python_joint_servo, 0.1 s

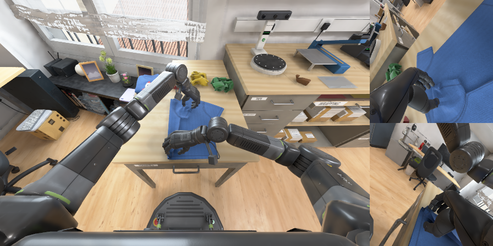R joints 51 35 -70 116 76 -47 -26, 335 46 809, -1 31 -95, -1 95 31, 35, tips 15 22 124, 21 71 125, 4 72 125, -12 72 122, -28 74 109. L joints 71 0 -52 49 60 -78 -57, 607 -21 818, 17 23 -96, -1 97 24, 32, tips 15 -23 125, 21 -70 125, 4 -71 126, -12 -71 122, -28 -73 109. Torso joints 245. Base. Head 0 49. Camera 112 -1 1325, 59 0 -80, 0 -100 0
right.servo_j([0.889, 0.603, -1.216, 2.017, 1.328, -0.814, -0.445])
right.gripper.move(0.035)
right.move_thumb(0.015, 0.022, 0.124)
right.move_index(0.021, 0.071, 0.125)
right.move_middle(0.004, 0.072, 0.125)
right.move_ring(-0.012, 0.072, 0.122)
right.move_little(-0.028, 0.074, 0.109)
left.servo_j([1.234, -0.003, -0.912, 0.858, 1.055, -1.360, -0.990])
left.gripper.move(0.032)
left.move_thumb(0.015, -0.023, 0.125)
left.move_index(0.021, -0.070, 0.125)
left.move_middle(0.004, -0.071, 0.126)
left.move_ring(-0.012, -0.071, 0.122)
left.move_little(-0.028, -0.073, 0.109)
torso.move(0.245)
base.move(0.000, 0.000, 0.000)
head.move(0.001, 0.850)

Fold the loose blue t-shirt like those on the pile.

right.servo_j([0.909, 0.599, -1.222, 2.022, 1.309, -0.848, -0.411])
right.gripper.move(0.042)
right.move_thumb(0.015, 0.018, 0.124)
right.move_index(0.021, 0.076, 0.125)
right.move_middle(0.004, 0.076, 0.125)
right.move_ring(-0.012, 0.076, 0.122)
right.move_little(-0.028, 0.078, 0.109)
left.servo_j([1.228, -0.002, -0.902, 0.862, 1.063, -1.352, -0.994])
left.gripper.move(0.038)
left.move_thumb(0.015, -0.019, 0.125)
left.move_index(0.021, -0.075, 0.125)
left.move_middle(0.004, -0.075, 0.126)
left.move_ring(-0.012, -0.076, 0.122)
left.move_little(-0.028, -0.078, 0.109)
